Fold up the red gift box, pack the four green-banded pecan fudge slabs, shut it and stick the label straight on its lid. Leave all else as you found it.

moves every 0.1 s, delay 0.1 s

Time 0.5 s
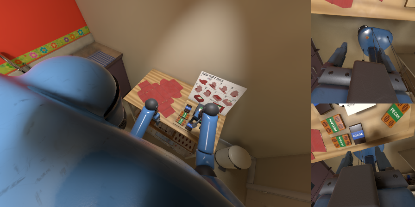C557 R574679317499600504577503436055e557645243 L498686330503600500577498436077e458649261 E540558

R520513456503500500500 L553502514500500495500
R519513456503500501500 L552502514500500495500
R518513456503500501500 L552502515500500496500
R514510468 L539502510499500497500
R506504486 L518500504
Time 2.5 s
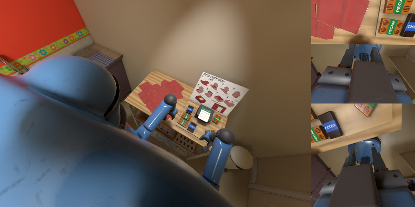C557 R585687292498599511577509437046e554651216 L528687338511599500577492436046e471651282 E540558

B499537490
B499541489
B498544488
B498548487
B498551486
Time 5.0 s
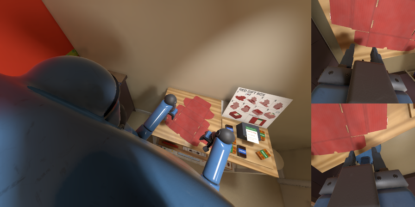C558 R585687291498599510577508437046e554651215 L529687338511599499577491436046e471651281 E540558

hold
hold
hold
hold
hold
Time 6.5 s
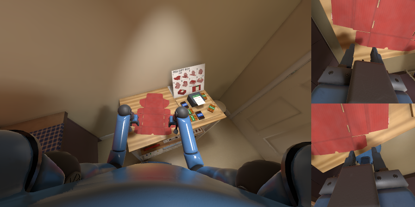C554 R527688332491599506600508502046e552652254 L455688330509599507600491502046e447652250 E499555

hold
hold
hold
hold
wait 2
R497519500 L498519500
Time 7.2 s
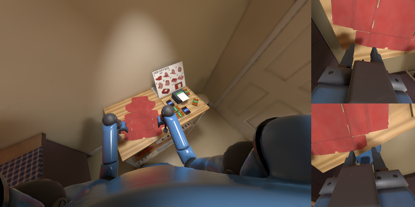C554 R513688335491599505598508517046e549652261 L441688322507599508598491517046e445652242 E491554

R495537499 L495538499
R494544499 L493544498
R494542499 L494542499501500500500
R495534499 L498534500
R496525499 L502525500
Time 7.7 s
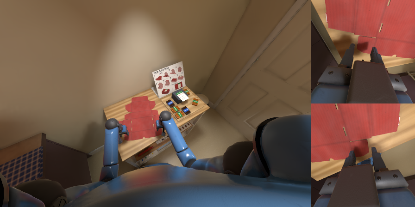C554 R510706334491599505598508517046e549652259 L438706322508599508598491517046e445653239 E491554

R497517500 L503517500
R497511499 L503511500
R492505499 L508505501
R488501498 L512501502
R490498498 L510498501
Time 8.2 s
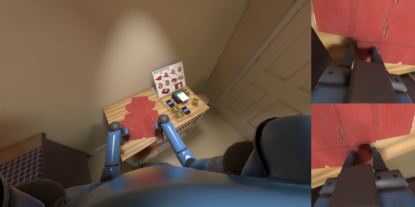C553 R507714334491599505598508517046e549652260 L440714323507599508598492517046e445653239 E491554

R491493498500500502500 L508494501
R490488499 L509489502
R489485499 L511486502
R486482498 L515483502
R485484498 L516484503
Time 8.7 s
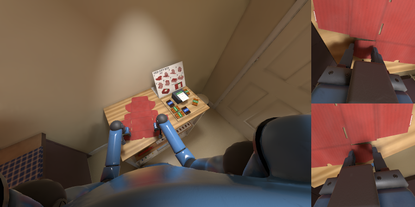C554 R506710334494600506598505517048e549652260 L441710323504600508598494516049e445653238 E491554

R495499500 L506499501
R507515502 L493515499
R511520503499500505500 L489521498501499495500
R508516502499500506500 L492517499501499494500
R501508500499501507500 L499508500501499493500
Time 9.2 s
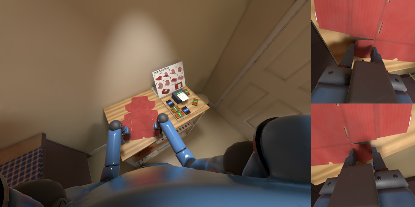C554 R507711334490599505598508518046e549652260 L441711322507599509598491516046e445653238 E491554

R493499498499501507500 L508498501501500492500
R486488496499500509500 L515488501502500491500
R480480496498500511500 L520481502502500489500
R472481495498500514500 L528482504502500486500
R470486495498500514500 L530486506502500486500
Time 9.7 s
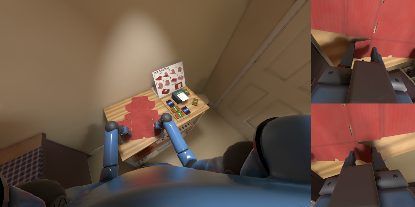C553 R503708334476597503596523516046e550653259 L444708323522597511596477517047e445653238 E491554

R469493495497500514500 L531493506502500486500
R469501495497500514500 L531500505502500486500
R475509496498500514500 L526509504503500486500
R482514497499500512500 L518515503502500488500
R490512498499500508500 L510512501501500492500
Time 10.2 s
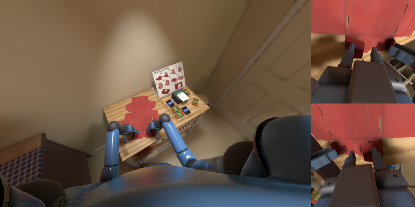C554 R487706330452588499587547515046e550653259 L460706326546588515587452515046e445653238 E491554

R497504499 L504504500
R508488501501500496500 L492488498500500504500
R519475503502500489500 L481474497498500511500
R527471505503500484500 L473471496497500516500
R530475509503500481500 L469475498497500518500
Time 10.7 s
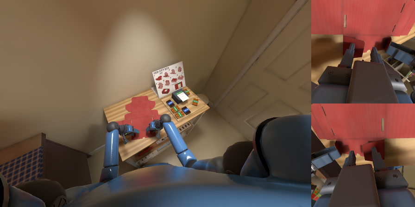C554 R489704331453588499587547515046e550653258 L459703325545588515587453515046e445653238 E491554

R526484526502500483500 L467485516497500517500
R519494544502500487500 L468495536498500514500
R513502554501500489500 L470502547498500511500
R509506556501500490500 L472506550498500509500
R506510554501500492500 L477509549498500507500
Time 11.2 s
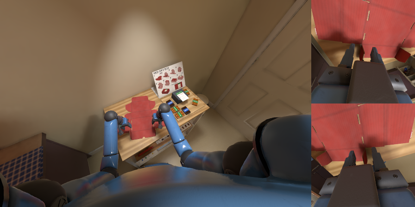C553 R501697348478598503596521517046e544651273 L442697338519598511596479517046e443651254 E491554

R503513551502500494500 L481512547499500506500
R502514550502500495500 L482514546500500506500
R501514546502500496500 L484514543500500505500
R500508529501500497500 L490508528
R500503510 L497503510501500501500
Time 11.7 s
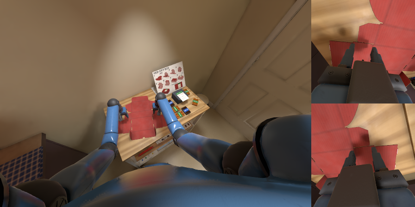C553 R502704376489599505598510517046e536640298 L431704363508599508598490517046e438641280 E491554

L500500500
hold
hold
hold
R498515502 L501515502
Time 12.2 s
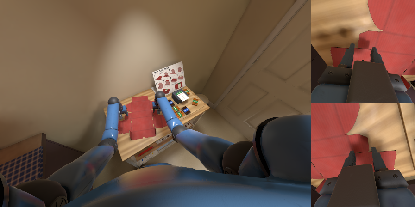C553 R502705378491599505598508517046e535639301 L430705366508599508598491517046e438640283 E491554

R497528502 L502528503
R497524501 L503524503
R497513500 L504513501
R492505498 L508505500
R488500496 L513501501
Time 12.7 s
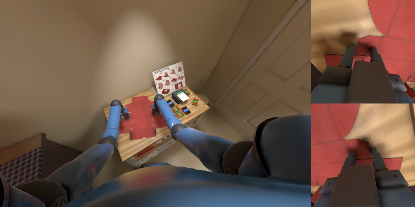C554 R501714378491599505598508517046e534637302 L432714366508599508598491517046e439639284 E491554

R490497497 L510498501
R491493499500500502500 L509494501
R490489499 L510489502
R489486498 L511486502
R486482497 L515483502
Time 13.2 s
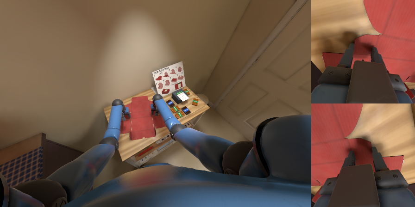C554 R499712378493600506598506517048e533637302 L433712367505600508598494517049e440639284 E491554

R484484497 L516485502
R494499499 L506500500
R507515501 L493516498
R511522502499501504500 L489522498500500495500
R509518502499501506500 L492518499501499494500
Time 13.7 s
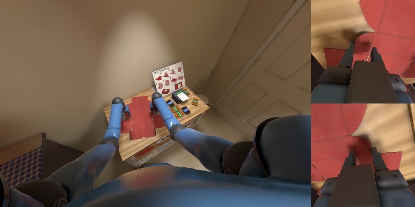C553 R498708379492600506598507517046e533638302 L434708368506599508598493516047e440639284 E491554

R501507500499500507500 L499508499501499494500
R493498497499500507500 L507498499501500493500
R487488496499500509500 L514487501502500491500
R480480495498500512500 L521480502502500489500
R471481494498500514500 L529482504502500486500
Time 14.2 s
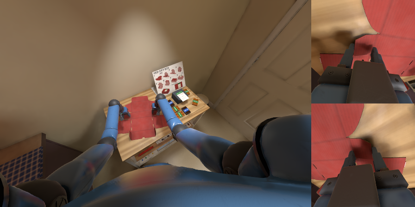C554 R499710378480598504597519516048e535638302 L434710367517598510597481517048e437639284 E491554

R468488494497500514500 L531488505502500485500
R468494496497500514500 L531494506502500485500
R468499496498500514500 L531501505502500486500
R475509495498500513500 L526509504503500487500
R482515496498500512500 L519514502503500488500
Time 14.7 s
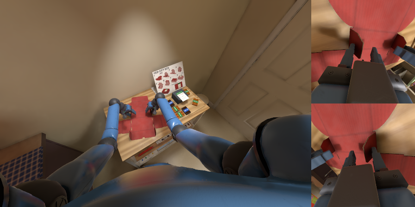C554 R482705375457590500589543515046e535638301 L450705370541590514589457515046e438639283 E491554

R490512498499500508500 L511511501501500492500
R497503500 L503503501
R508488501501500496500 L492488499500500504500
R519475503502500490500 L481475497499500511500
R527470504503500484500 L473471495497500516500
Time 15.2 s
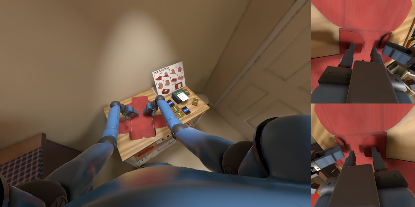C554 R480705375451587499586549515046e535638300 L453705370547587515586451514046e438640283 E491554

R533474503503500481500 L468475493497500518500
R540484500503500484500 L462484487498500516500
R546495495502500489500 L458494480498500512500
R548501490502501491500 L458500475499500509500
R547503487502501491500 L460503473499500509500
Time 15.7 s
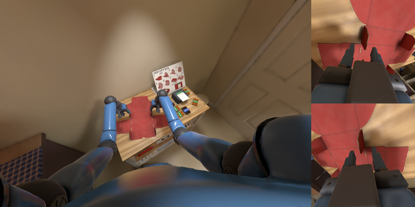C554 R500696374475597504596524517046e540643294 L433696363523597512596476516046e436643276 E491554

R545507482502500492500 L464507469499499508500
R542511478501500493500 L468511466499500507500
R538515475501500493500 L472515463499500507500
R533516475501500494500 L477516465499500506500
R520510484500500496500 L486511479499500504500
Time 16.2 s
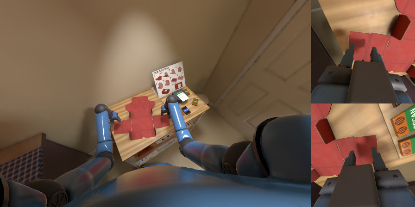C554 R521701365487599507598512517046e546648283 L417701347510599511598488517046e436648265 E491554

hold
hold
R500501501 L500500501
hold
hold
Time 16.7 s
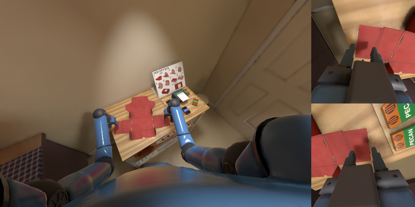C554 R527704361490599507598509517046e547649278 L413704342507599510598491517046e437649260 E491554

hold
R500499499 L501499499
R500499499
hold
L500500500
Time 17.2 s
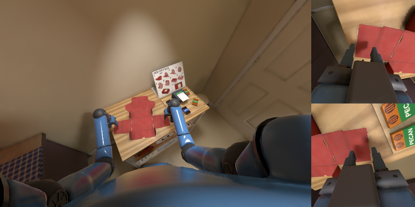C553 R527704361490599507598508517046e547650278 L413704342507599510598492517046e437649261 E491554

hold
hold
R497516498500500500510 L502516499500500500510
R494531498 L504531499
R494527498 L504526500
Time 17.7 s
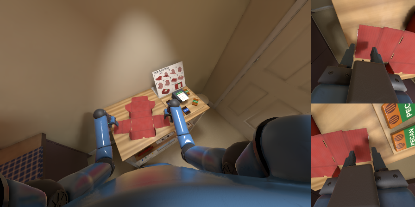C554 R526706361490599507598508517046e547650278 L414706341507599510598492517046e437649260 E491554

R495514500 L504514501
R492505499 L508506501
R488502497 L512501501
R490499498 L510497501
R495495499 L506493501
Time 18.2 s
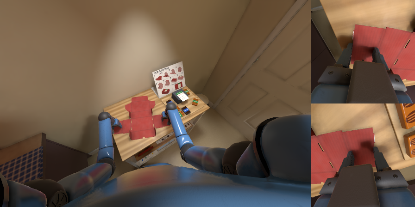C553 R522714360491599507598507517056e546650278 L417714342506599510598492517056e438649260 E491554

R498490500 L503489501
R498486500 L503486501
R495482499 L506483500
R492481498 L508481500
R488481497 L511481501
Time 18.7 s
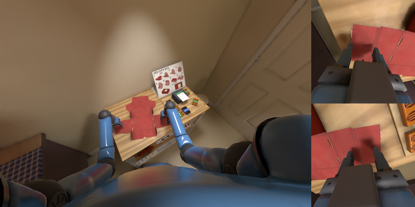C554 R519707359490599507598508517056e545650277 L420707342507599510598492517056e439649259 E491554

R488485498 L511485502
R505501502 L495501500
R522517504 L478517497
R523524504500500502500 L478524496500500498500
R514522502500500504500 L487522497501500496500
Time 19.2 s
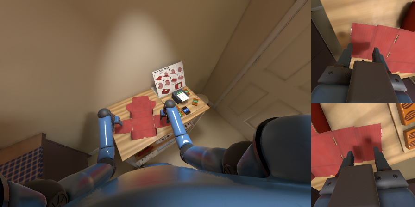C554 R520706359490599507598508517056e546650278 L419706342507599510598491517056e438649260 E491554

R501513499499500506500 L498512499501500495500
R491501498499500506500 L509500501501500494500
R482486497499500506500 L518487503502500493500
R476476496499500507500 L524477504502500493500
R471476495499500507500 L528476505501500493500
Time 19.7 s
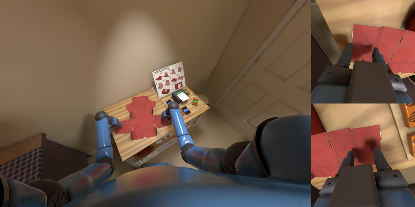C554 R520709359480598506597519516056e547650278 L420709342517598512597481516056e437649260 E491554

R468482494499500507500 L532482505501500493500
R466492494499500507500 L535492505501500493500
R466503494499500507500 L535503505501500493500
R472515496499500507500 L527516505501500493500
R483521497499500506500 L517521503501500494500
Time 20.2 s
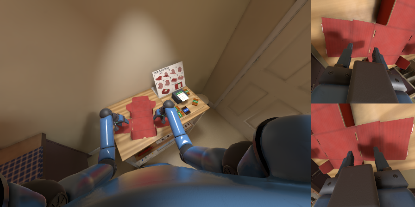C554 R500704356467594504593532516056e544649278 L439704345531594514593467516056e440650259 E491554

R499504500500500500500 L501503500500500500500
R514483502501500495500 L486483497499500506500
R528482504501500493500 L473482495499500508500
R534494505501500492500 L467494493499500508500
R526514504502500489500 L474514495498500510500
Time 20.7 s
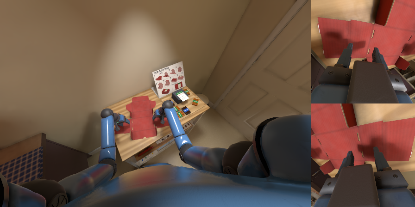C554 R504702357470595504594530516056e545649277 L435702345527595514594471516056e439650259 E491554

R514529503502500486500 L486529498497500513500
R499529500501499489500 L501529501498500511500
R488520498501500493500 L512520503499500507500
R486510498 L514510502
R489502498 L511503501
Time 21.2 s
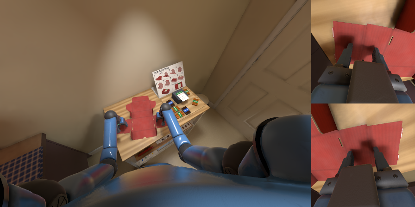C554 R509713357488599506598511517056e543649278 L430713344509599510598489517057e441650259 E491554

R491500498 L509501501
R492498499 L508499501
R494496500 L507496501
R495493500 L506493501
R496490499 L505490501
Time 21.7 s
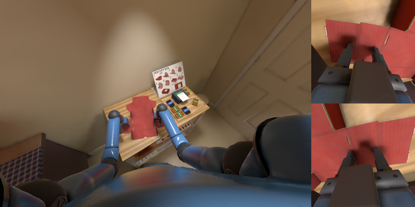C554 R505713357489599507598510516056e542649279 L435713344508599510598490517056e442650259 E491554

R496488498 L505488500
R493486498 L507485501
R491484498 L509484501
R489483498 L510484502
R491485499 L509485502
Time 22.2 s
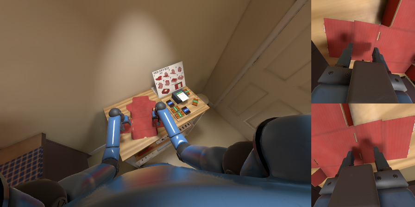C553 R501706356488599507598510516056e541649279 L438706345509599511598489517056e442650260 E491554

R505489501 L495488500
R520492503 L480492496
R526491504 L475491495
R524486504 L477486496
R514473502 L485473498
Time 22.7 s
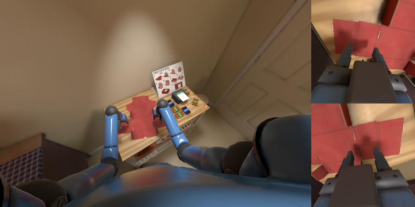C554 R506699357488599507598510516056e542649279 L433700344509599510598489517056e441650260 E491554

R504464501 L495464499
R500475500 L500475500
R500491499 L500491500
R500499500 L500499500
hold
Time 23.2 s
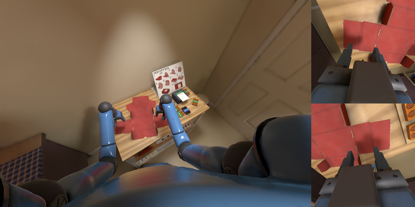C554 R510688357488599507598510516056e543649280 L430688344509599510598489517056e440649262 E491554

hold
hold
L500500500
R499500501 L500500501
hold
hold
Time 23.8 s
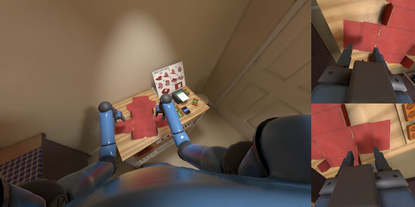C554 R509688358488599507598510516056e542648281 L430688344509599510598489517056e440649262 E491554

hold
R517513503 L489514497500500501500
R533526506501499499500 L477529494500499501500
R538532507 L475535493500499501500
R535533507500499499500 L478535494500499501500
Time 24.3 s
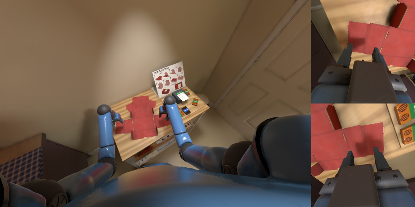C554 R521697360489599507598510517056e546649279 L422698342508599510598490518056e439649260 E491554

R525539505 L485538496
R514542503 L491538498
R505531501 L497528499
R500516500 L500516500
R499506499 L501506500
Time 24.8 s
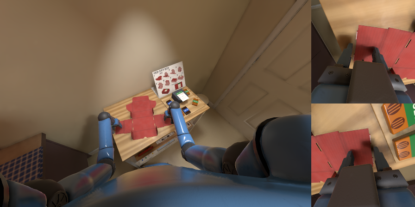C554 R528714362490599507598509518056e547649279 L418714341508599510598491518056e438649259 E491554

R499502499
L501503500500500500500
hold
R498502499 L502503500
R492502498 L508502501
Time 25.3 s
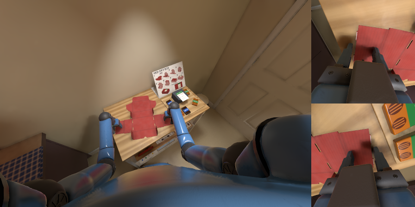C553 R528714362490599507598508518056e547649280 L417714342506599510598492518056e438649260 E491554

R486501497 L514501502
R487498498 L512498502
R490493500 L509494502
R490488499 L510488502
R489485498 L511485502
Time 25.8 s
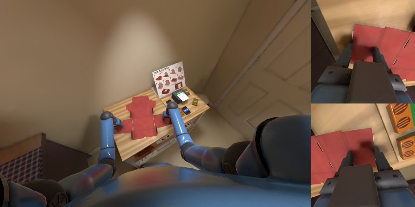C554 R526712362493599508598506518058e547649279 L420712342504599510598494519059e439650259 E491554

R487483497 L514483502
R484482497 L517483503
R480484496 L520484503
R481488496499500503500 L519489503
R498505499 L502505500
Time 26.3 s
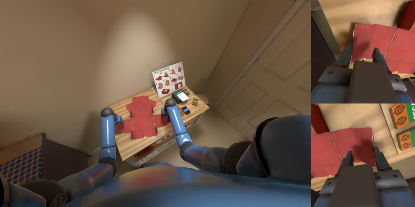C553 R521702362493599508598506518057e545649280 L424702344504599510598495518058e440650260 E491554

R517522503 L484522497
R519528503499500505500 L482528496501500495500
R513524502499500506500 L487524498501500494500
R507513501 L493513498
hold
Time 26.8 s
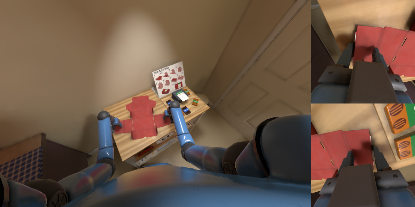C554 R527712362487599506598512518056e547649279 L418712341510599510598488518056e438649259 E491554

hold
hold
R494499500500500503500 L505499502501499497500
R487497500499500506500 L511497504501499494500
R481487498499500507500 L517487505501500493500
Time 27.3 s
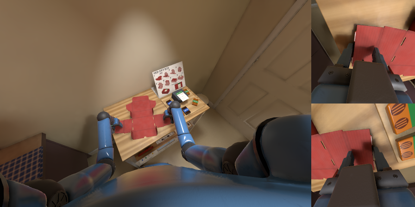C554 R525712362484598506597515518056e548649279 L420712342513598512597485518056e437649260 E491554

R475477496499500507500 L525477505501501493500
R466479492498500508500 L535479506501501492500
R465484493498500508500 L535484506501500492500
R464493494498500508500 L536493507501500492500
R464503494498500508500 L536503507502500492500
